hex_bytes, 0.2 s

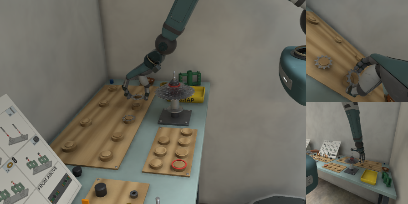R -86 480 1043, -2 100 1, -95 -2 32, 53, tips 15 12 125, 24 80 125, 7 80 125. Base. Camera 533, -2 44 90, 100 5 0

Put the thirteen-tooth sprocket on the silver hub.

82474D5F58008027E39B0800800800800800800800800800800800800
